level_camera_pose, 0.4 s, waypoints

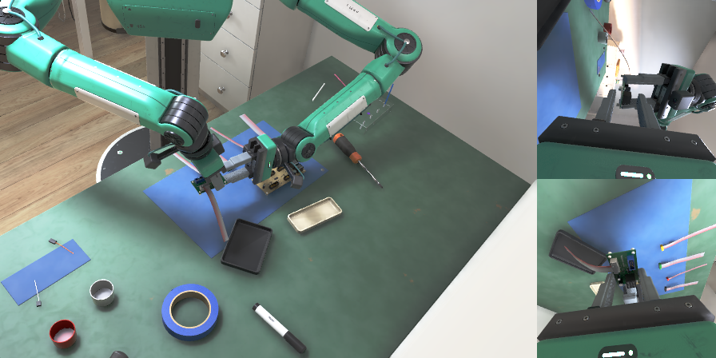R -6 815 716, 29 94 20, -57 0 82, 39. L 18 819 733, -82 0 -57, 0 -100 0, 35. Camera 947, 11 74 66, 99 -14 0
R498704429529594520443500582039 L504705433418500443500400500035

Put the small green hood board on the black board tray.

R507705422533594511470500595029 L519705443418500443500400501035
